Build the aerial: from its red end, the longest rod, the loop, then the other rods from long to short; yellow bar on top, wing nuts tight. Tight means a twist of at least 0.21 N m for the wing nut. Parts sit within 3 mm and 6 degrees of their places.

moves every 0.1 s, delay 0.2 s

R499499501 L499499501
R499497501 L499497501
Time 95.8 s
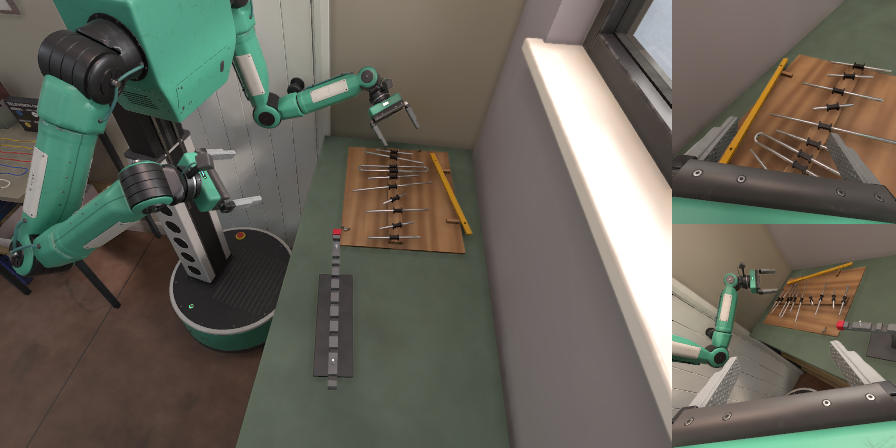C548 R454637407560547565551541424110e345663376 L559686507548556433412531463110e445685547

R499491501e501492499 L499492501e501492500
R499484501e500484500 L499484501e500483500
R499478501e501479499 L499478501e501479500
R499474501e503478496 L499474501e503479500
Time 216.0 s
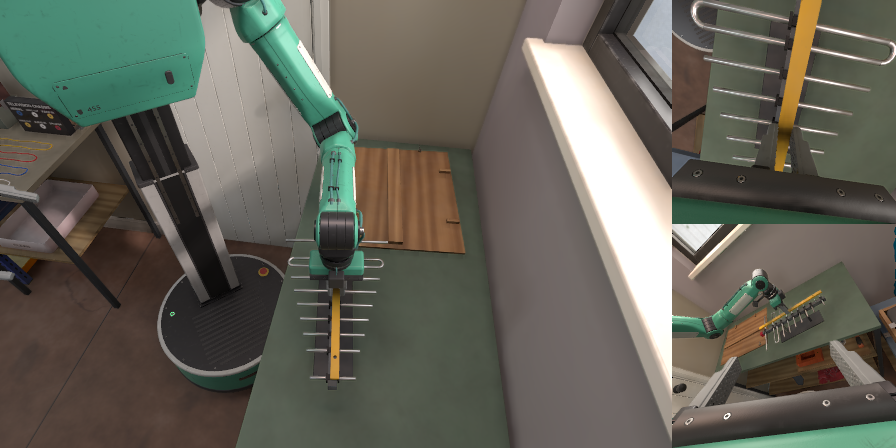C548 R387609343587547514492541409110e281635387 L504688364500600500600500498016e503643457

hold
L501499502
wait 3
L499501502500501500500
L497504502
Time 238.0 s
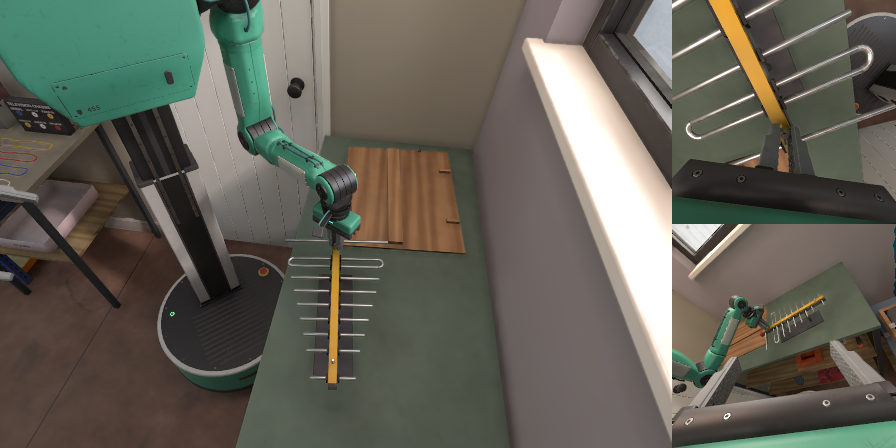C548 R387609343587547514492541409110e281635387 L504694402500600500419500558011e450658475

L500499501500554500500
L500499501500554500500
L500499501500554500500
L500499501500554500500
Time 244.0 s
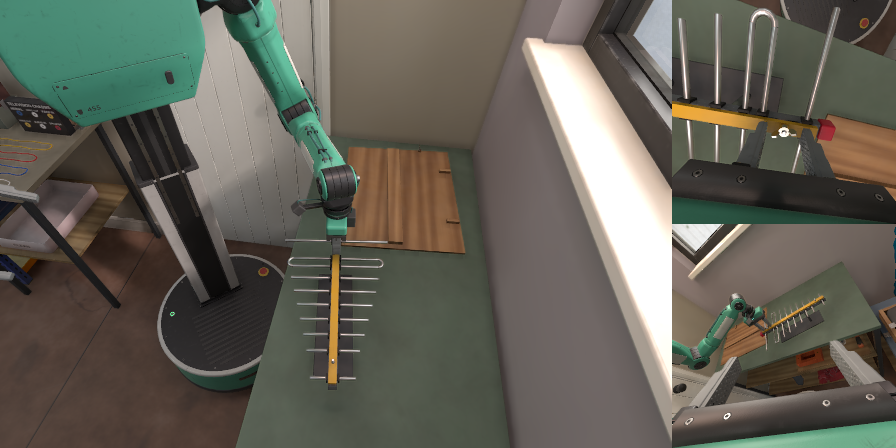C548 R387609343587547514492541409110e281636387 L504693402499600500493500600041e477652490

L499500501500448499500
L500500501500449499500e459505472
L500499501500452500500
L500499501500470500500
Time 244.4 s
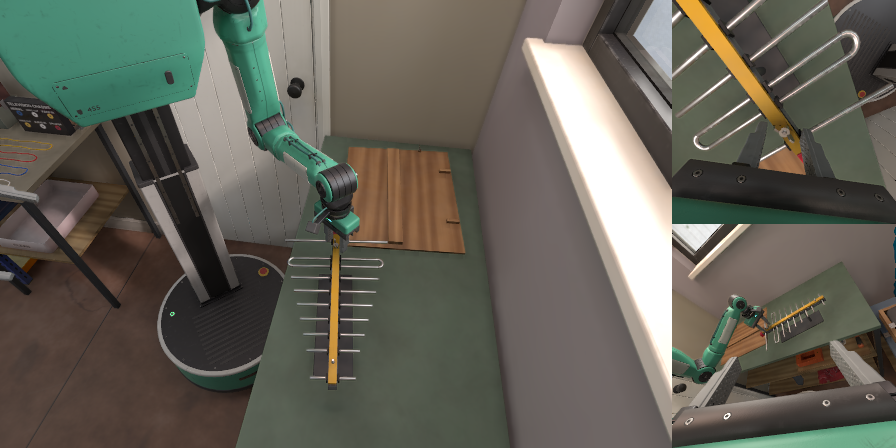C548 R387609343587547514492541409110e281636387 L504694402500600500423500564041e456658480

hold
L501500501500499499500
hold
hold
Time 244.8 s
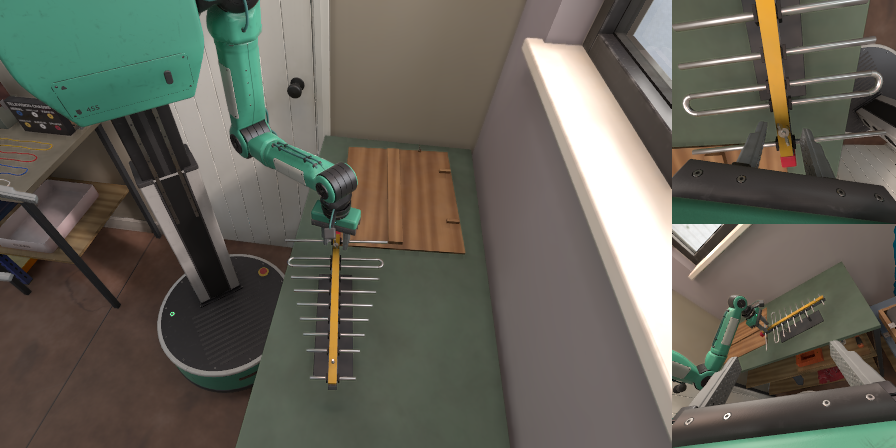C548 R387609342587547514492541409110e281635387 L504693402500600500405500533041e445658472

L500501501
L500503501500500500460
hold
hold
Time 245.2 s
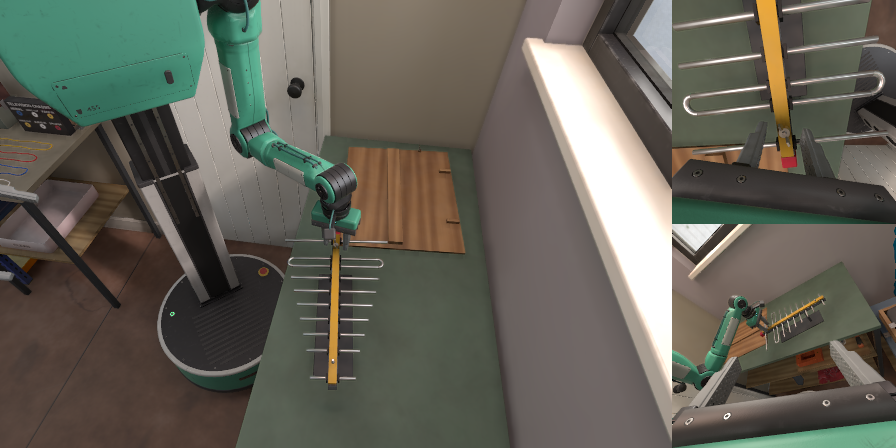C548 R387609343587547514492541409110e281635387 L504694402500600500406500533041e445658472

hold
hold
hold
L501500500500504500500
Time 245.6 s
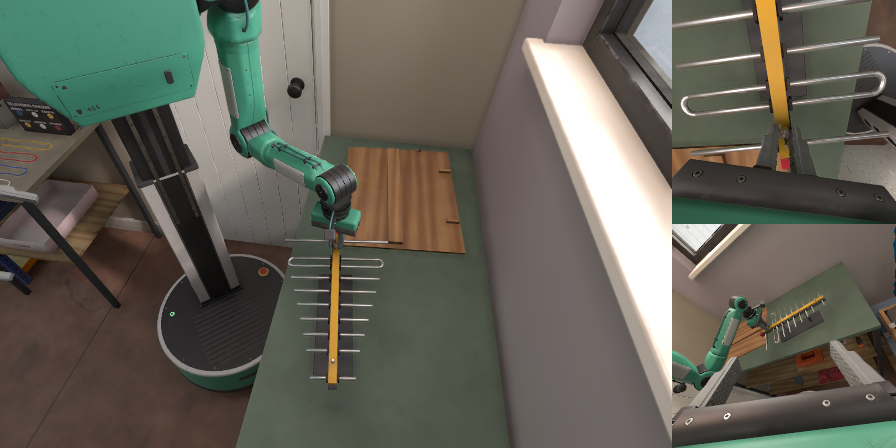C548 R387609343587547514492541409110e281635387 L504694402500600501405500533012e445658472

L501500500500523500500e520500515
L500500500500542500500
L500500500500551500500e544495530
L500500500500553500500
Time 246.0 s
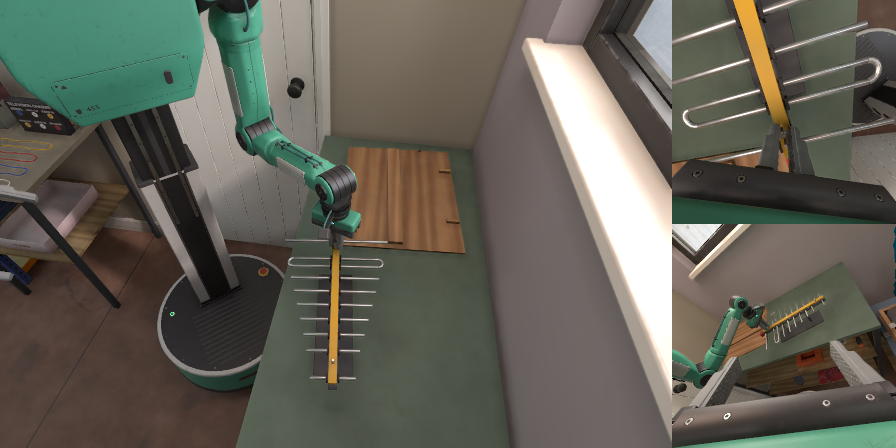C548 R386609343587547514493541409110e281635387 L504694402500600501416500554011e449658474

L500500500500553500500
L500500500500553500500
L500500500500553500500
L500500500500553500500
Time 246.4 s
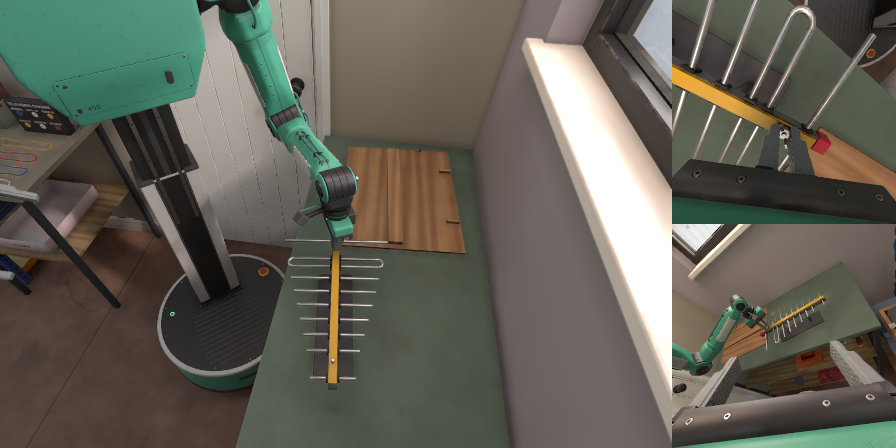C548 R387609343587547514492541409110e281635387 L504694402500600500479500598011e468655486

L500500500500553500500
L499500500500554500500
L499500501500553500500
L499500501500553500500
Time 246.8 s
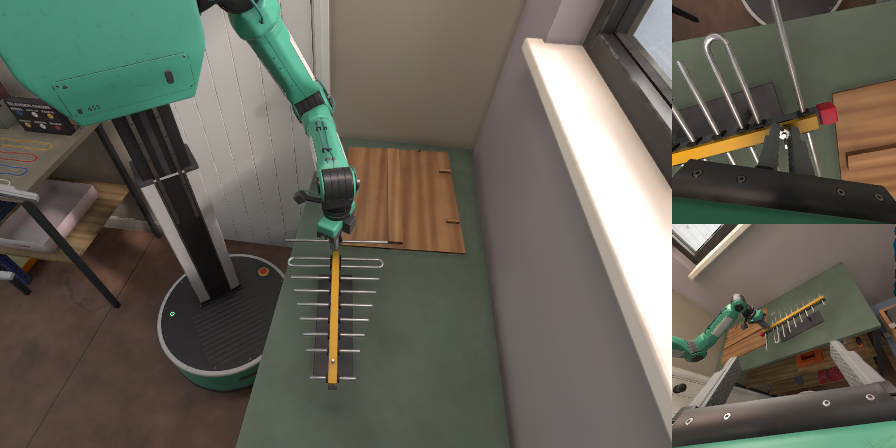C548 R387609343587547514492541409110e281635387 L504694402500600500556500583011e488648493

L500500501500552500500
L500500501500552500500
L500500501500552500500
L500500501500552500500
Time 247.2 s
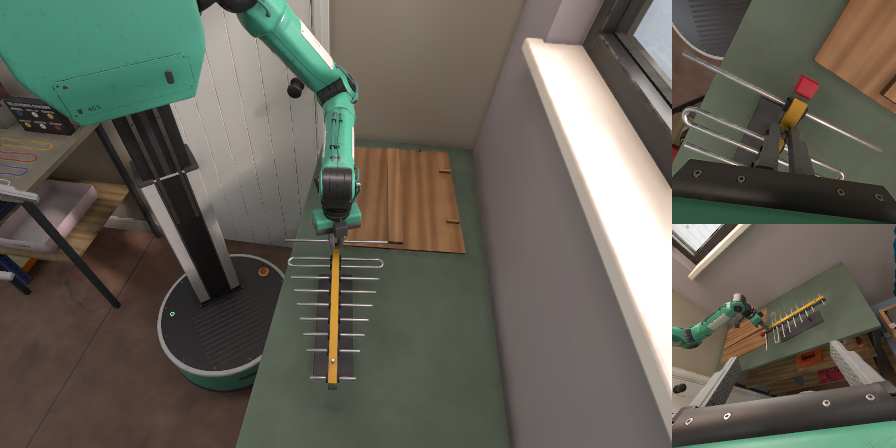C548 R387609343587547514492541409110e281635387 L504694402499600500599501516011e505638495

L500500501500553500500
L500500501500553500500
L500500501500552500500
L501500501500553499500
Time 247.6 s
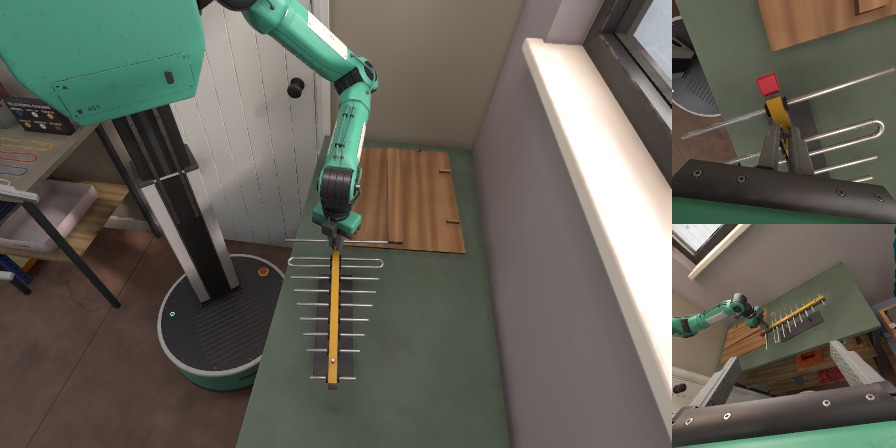C548 R387609343587547514492541409110e281635387 L504694402499600501580501441011e518628493

L501500501500553499500
L501500501500552500500
L501500501500553500500
L501500501500553500500
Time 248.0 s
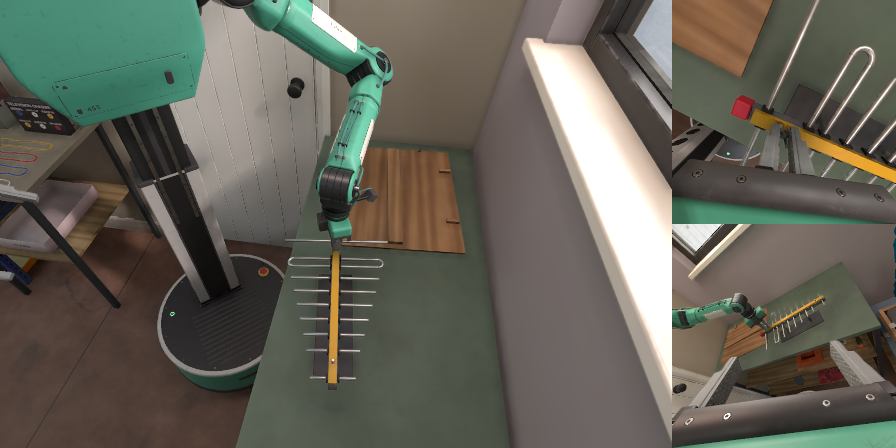C548 R387609343587547514492541409110e281635387 L504694402500600501514501401011e526620490

L501500501499552500500
L501500501499553500500
L501500501500553500500
L501500500500553499500e507492494
